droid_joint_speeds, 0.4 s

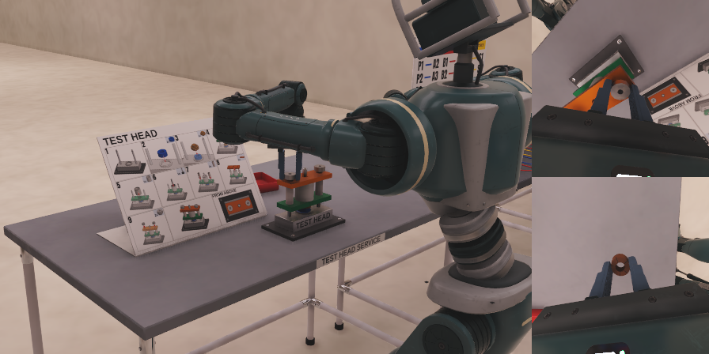R joints 103 66 -112 112 -89 79 -45, 417 -311 93, 0 -1 -100, -100 0 0, 28. L joints 94 24 -90 95 94 -92 -159, 455 61 153, 0 0 -100, 77 64 0, 30. Torso joints 376. Base. Camera -645 1149 628, 71 -64 -30, -67 -74 0

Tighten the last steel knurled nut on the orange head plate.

[0.00, 0.00, 0.00, 0.00, 0.00, 0.00, 0.00, 1.00, 0.00, 0.01, 0.00, 0.01, -0.01, 0.00, -0.11, 1.00, 0.001, 0.000, 0.000, 0.000]
